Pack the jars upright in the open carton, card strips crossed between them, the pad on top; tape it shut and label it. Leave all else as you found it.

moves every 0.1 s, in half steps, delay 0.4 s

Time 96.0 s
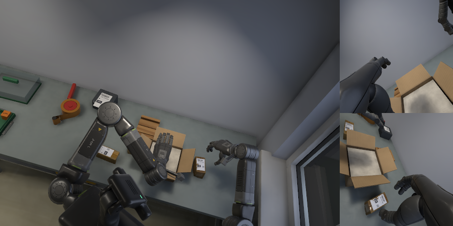C550 R601779416500600500447500585056t543526623i525600624m506594627r490539575l479538563e607761327 L541783419511588546480547414096t515537606i521370607m504370608r488369605l470377586e475724422

Rt496504497r500505494l501510491
R498502493499496498500t499502499i500501498 L495498503499506502500t500495506i500506506m500505505r500506505l502506506e490490499
R498510483497492495500t498501500i500500499 L491500510497514503500t500489510i500512510m500511510r500511509l502511511e470482505
R501528463492480492500t499500501i500499500 L483504525494530509500t500488509i500514510m500512510r500512510l502512511e430484521
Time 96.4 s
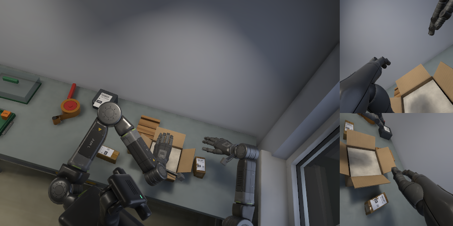C550 R601779416500600500447500585030t559600577i526639602m504652604r482640603l459613594e607761327 L541783419511588546480547414096t515537606i521370607m504370608r488369605l470377586e475724422

R505546441487466488500t501499502i500503496 L475506539490548514500t500490507i500515510m500513509r500512509l500511509
R506556429483458485500t499500501 L468508552489560518500t500493504i500514508m500514508r500512508l500511507
R505556427483458485500t501499501 L464510557487566519500i500512506m500513506r500513507l500511507
R504548439487466488500 L465510555487570519500t500496502i500513505m500513504r500513504l500509505e340528520
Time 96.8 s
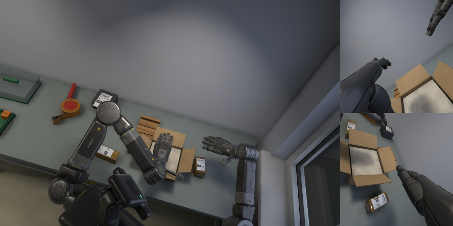C550 R601780415501600499445501584027t557605573i527640601m504654602r482645598l460622586e608761327 L540783419511589545476546415096t515532611i521375612m504374613r488374609l472383593e473722423

R503532457490476491500 L464510552487572519500t500495502i500510502m500512501r500513502l500504503
R502516476495486495500t499500500 L465508547489568520500t500492504i500508501m500511500r500512500l500503502
R499506489 L467508541490560516500t500492504i500509500m500512500r500512500l500504502
L472506536490554514500t500490504i500505500m500506500r500505500l500504502
